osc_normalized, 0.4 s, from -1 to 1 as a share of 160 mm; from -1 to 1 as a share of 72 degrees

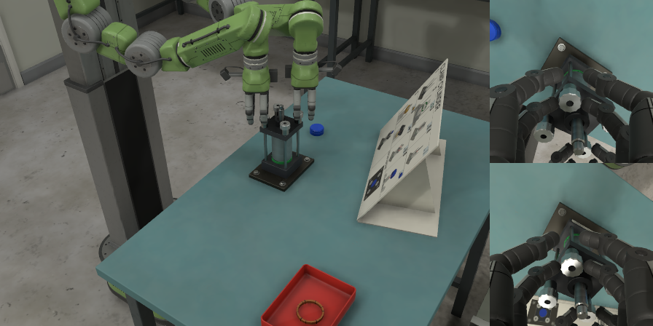R 525 -38 189, 0 0 -100, -53 85 0, 19, tips 18 -19 146, 18 16 145, -18 21 146, -18 -21 146. L 617 42 189, 0 0 -100, 52 -85 0, 19, tips 18 19 145, 18 -16 145, -18 -22 146, -18 19 146. Base. Camera 1223 -984 935, -49 62 -61, 81 59 -5

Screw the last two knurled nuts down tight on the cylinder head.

[0.049, -0.036, 0.002, -0.002, -0.001, 0.489, 0.77, 0.000, 0.059, -0.001, 0.000, -0.063, -0.001, 0.000, -0.059, 0.001, 0.000, 0.061, 0.001, -0.049, 0.048, 0.001, -0.001, -0.002, 0.494, 0.76, 0.000, -0.051, 0.004, 0.000, 0.063, 0.001, 0.000, 0.056, 0.002, 0.000, -0.059, 0.002, 0.004, 0.001, 0.000]
